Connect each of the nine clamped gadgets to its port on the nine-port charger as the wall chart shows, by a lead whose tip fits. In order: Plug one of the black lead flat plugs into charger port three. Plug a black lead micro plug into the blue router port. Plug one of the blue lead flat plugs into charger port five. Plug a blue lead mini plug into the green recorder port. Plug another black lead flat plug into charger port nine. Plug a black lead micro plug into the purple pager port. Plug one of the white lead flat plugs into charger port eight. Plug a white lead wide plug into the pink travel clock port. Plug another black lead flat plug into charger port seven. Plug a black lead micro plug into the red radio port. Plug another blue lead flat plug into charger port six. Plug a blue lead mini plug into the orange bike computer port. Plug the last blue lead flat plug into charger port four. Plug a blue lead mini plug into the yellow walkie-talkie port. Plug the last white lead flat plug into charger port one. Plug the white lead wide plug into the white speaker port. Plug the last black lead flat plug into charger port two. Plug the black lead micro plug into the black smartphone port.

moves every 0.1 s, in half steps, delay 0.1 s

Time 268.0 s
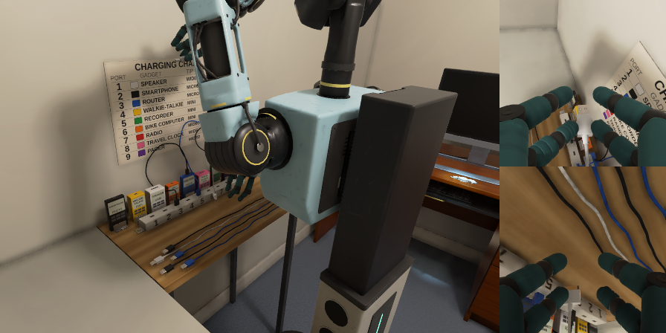C524 R494630471460591490524500403028t519478631i519522631m481521631r481478631e573555520 L460520457426562474452479585017t518517631i519483631m481488630r481516631e482490396

hold
hold
hold
hold
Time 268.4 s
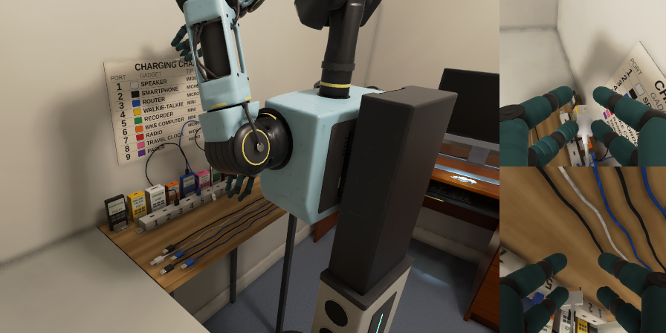C524 R494630471460591490524500403028t519478631i519522631m481521631r481478631e573555520 L460520457426562474452479585017t518517631i519483631m481488630r481516631e482490396

hold
hold
hold
hold
